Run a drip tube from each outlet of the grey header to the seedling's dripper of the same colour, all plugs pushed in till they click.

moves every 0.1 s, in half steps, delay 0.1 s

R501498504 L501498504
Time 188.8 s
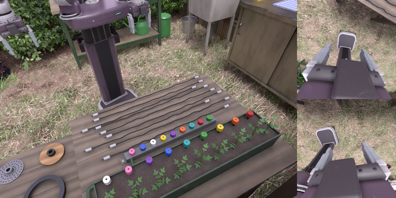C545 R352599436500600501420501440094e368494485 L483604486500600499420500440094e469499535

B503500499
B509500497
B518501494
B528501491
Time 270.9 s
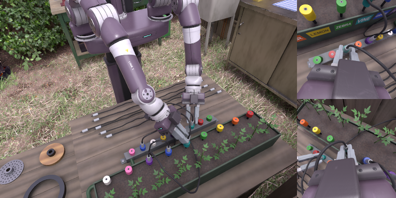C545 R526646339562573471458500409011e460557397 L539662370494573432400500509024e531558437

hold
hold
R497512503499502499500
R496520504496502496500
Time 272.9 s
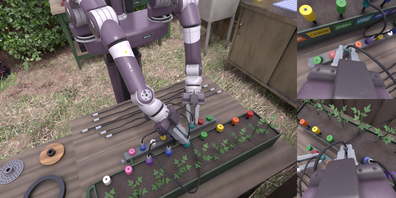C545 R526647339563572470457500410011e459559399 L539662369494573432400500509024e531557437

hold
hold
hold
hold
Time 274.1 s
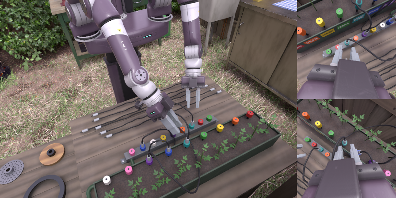C545 R517632342553575461466477409025e455542406 L540642379500581442403515521027e527536445

R474460507479494530500 L510430523523516474500
R464462511480496531500 L515432529521514476500
R452468516481496533500 L526442538521512476500
R439476522483498534503 L536454546524512476503
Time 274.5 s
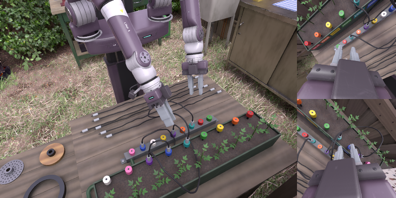C545 R509624344537579451478457413025e456529410 L544628386511588454410529534027e525519448

R429484526487498536500 L544466552525512477500
R422492527491500538500 L549480555525512477500
R421500528497500538500 L551490554525512477500
R420504531499500538500 L552496555528512477500
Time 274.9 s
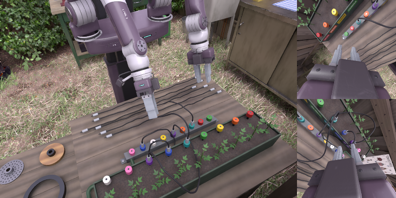C545 R493622349516582446492446416028e456518412 L554623397522592469419535547030e527511448

R419510532501500540500 L552504558528512477500
R418514531504500540500 L551510557527510479500
R420520531506500537500 L551516554528510480500
R423528531509500537500 L550524552531510480500
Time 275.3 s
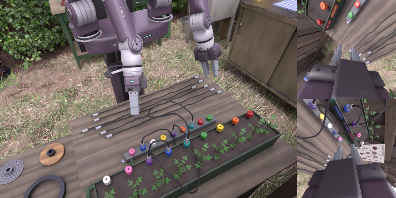C545 R476625356494585448507448415028e458515412 L566626408534593486429535561030e531511447

R428536527509500537500 L545532551529510482500
R432544526511500539500 L540540547529512482500
R438552526512498537500 L539546543529512482500
R445556525514496536500 L536552540529512482500
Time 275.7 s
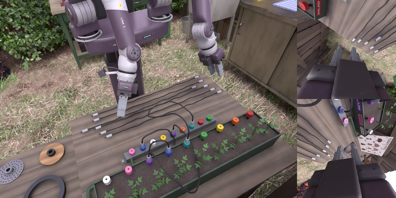C545 R462634361471584454521459411028e462520407 L575634418545589503439529574030e535520442

R449560521515496535500 L531556537531512483500
R455562519515496532500 L527558533531512483500
R459564518515494532500 L523562528529512485500
R464564516515494532500 L521564527530512486500
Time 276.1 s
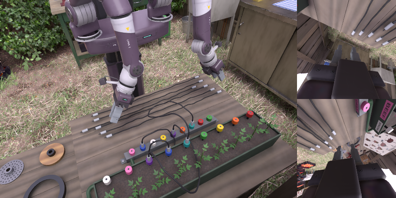C545 R452648365451579462533477408028e469535400 L581647425556581518448517584030e538535434

R468566515515494532500 L517564525530512486500
R472566514517492531500 L514564522528514486500
R477560510514492525500 L512560516523512490500
R481552509508494517500 L509552513517508492500
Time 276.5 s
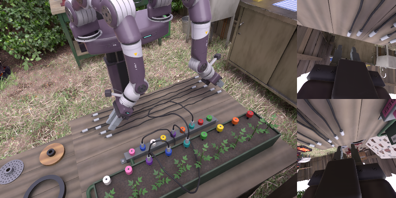C545 R446662368436570469541496409028e474553396 L585661430564571529456503590030e540553428

R487540506504498510500 L504538510509506495500
R493524504 L501524507
R496510501 L500512506
hold
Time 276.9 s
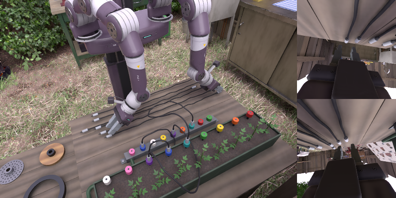C545 R444668368433568469542500409028e475561396 L586668431566568530459500591030e540561427

R499500501 L499500501500500500500
hold
hold
R490510495500500500494 L508510500500500500492
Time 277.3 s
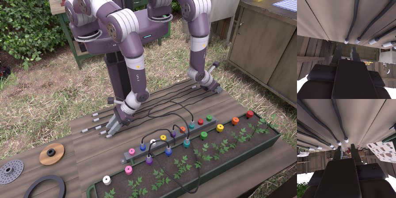C545 R444668368433568469542500409028e475561395 L586668431566568530459500591030e540561427

R484524488 L515522502
R486528491 L513526502
R492524497 L507522502
R496518501 L501516501
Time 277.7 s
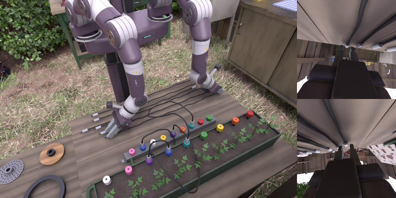C545 R442674366433568470541500409022e473566394 L589673431566568530458500591022e542567428

R499510501 L499510501
R499504501 L499504501
hold
hold
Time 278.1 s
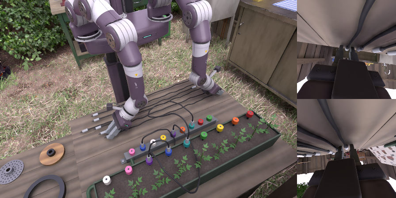C545 R442675366433568469542500409022e473568394 L589674431567568530459500591022e542568428

R499500501500500500478 L497500503500500500478
hold
hold
hold
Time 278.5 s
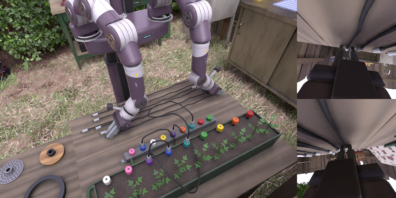C545 R442675367433568470541500409011e473568394 L589675431567568530459501591022e542568428

hold
hold
L498500504
hold
hold
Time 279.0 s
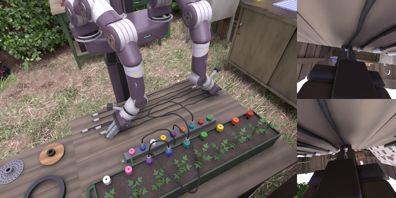C545 R442675367433568470541500409011e473568394 L589675431567568530459501591011e542568428

hold
R498484504500502497500 L494484505499498501500
R501468510497502494500 L490466509496496501500
R500448524492506488500 L479446519487496501500
R496434541490512482500 L466434534479494503500
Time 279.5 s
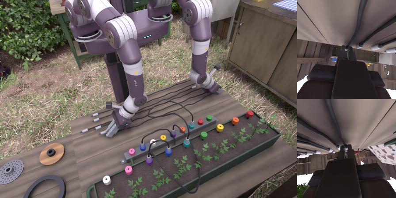C545 R442671368435569469541497409011e473560395 L588670432566570529457503590011e541560429

R496426552487516477500 L460426542473490506500
R497424554486518472500 L457424544468490507500
R503416543486520472500 L461418532466490507500
R510406529486520472500 L468408515466490507500
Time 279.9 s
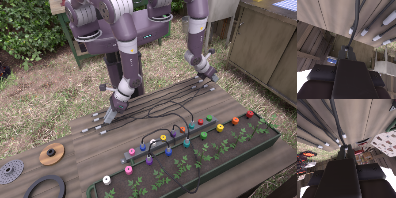C545 R442655378445577468528481406011e469538402 L579654440562577516452521585011e537538441

R516400518485518471500 L475402499467490508500
R519398510486518470500 L482402486467492508500
R525402501486518470500 L489404472467492511500
R536406495486518470500 L495408456467494511500
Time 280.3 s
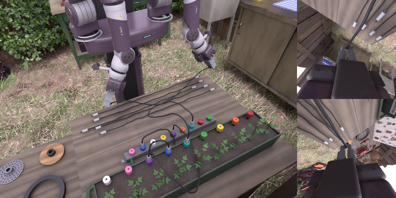C545 R447634381459585465509466406011e459514414 L575633439557582499446539575011e531517457

R548418484486518470500 L503420435467494511500
R558432475488518468500 L512434417465494512500
R565450468489518470500 L518452403465496512500e504478502
R568466465489518470500e500478503 L523466396467496514500e506492495
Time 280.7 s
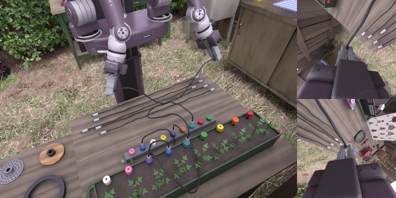C545 R457617377474589461488457410011e452503421 L576617424550584480439551560011e528508462

R569480463489518467500 L526478391467496517500e518516487
R570488464489516467500e497502500 L527486390465498518500e521530484
R571492466489516467500 L526490394466498519500
R575494467489516467500 L523492394469496520500
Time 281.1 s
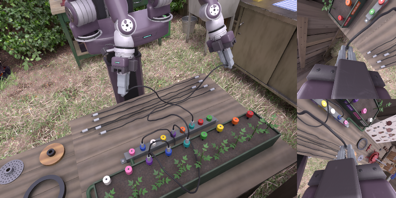C545 R473614369490589456466456417011e453503420 L581614401540583461430555546011e533513458

R585498472492518467500 L520496393471496521500
R595500477492518467500 L514498396472496525500
R601504487492518467500 L506500408474496528500
R602508497495518467500 L497504422477496529500
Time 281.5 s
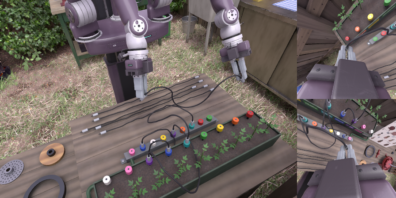C545 R493614363505587451445461426011e459509420 L585614379527580446420550533011e540521449

R602518508495518467500 L489510440480494529500
R595532516495520467500 L481518458483494532500
R581550519496520466500 L479530471487492533500
R566570516498520467500 L480538478490490533500
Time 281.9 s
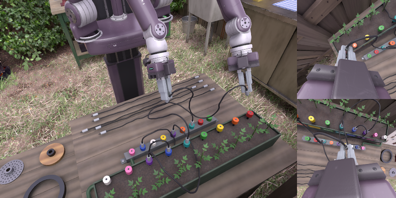C545 R514620365517583446426474438011e468521422 L583618367512576436409533523011e545528444

R550584511498522467500 L482546483491488535500
R536594508496522469500 L485550486494488535500
R524596506497518473500 L489548491497488530500
R515592505498516477500 L492548497497488524500
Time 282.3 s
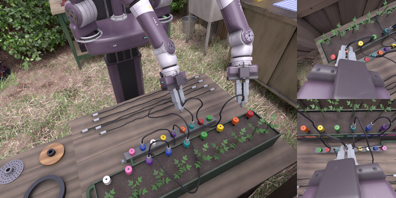C545 R525639366525577441413491452011e472544423 L580628363498574433401510514011e551538440

R508580506498512483500 L492542500498492515500
R503566506 L494530500498496507500
R498546504499500496500e510540493 L496520501
R496526501 L496510501
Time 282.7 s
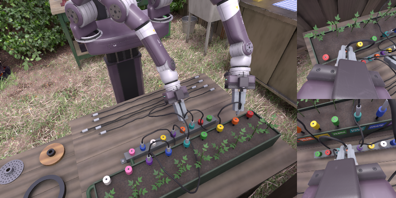C545 R528655367528574438409499458011e473559423 L579636362494573432400500509011e553544438

R496510501 L496502501
hold
hold
hold
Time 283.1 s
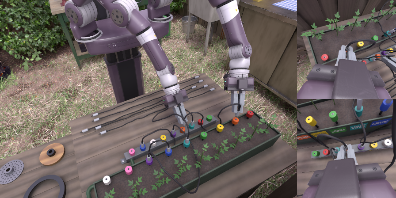C545 R527657367529573438409500458011e474560423 L579638362494573432400500509011e553545438

hold
hold
hold
R497498500
